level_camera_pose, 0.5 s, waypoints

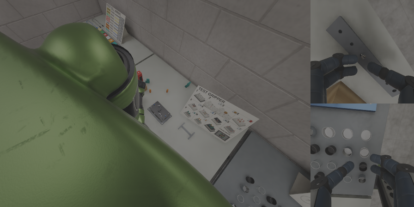R 619 709 -434, 0 100 0, -63 0 -78, 30, tips 0 -24 146, 12 23 146, -12 23 146. L -191 855 461, -1 100 1, -100 -1 6, 15, tips 0 17 130, 12 -16 130, -12 -15 131. Base. Camera 888, 0 90 43, 100 0 0
R655677142500600500437500422030t500500500i500500500m500500500 L452714365499600501400499506015t500500500i500500500m500500500 B500500500

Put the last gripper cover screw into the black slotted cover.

Ri500501500m500501500 L452716365510599501401510506015
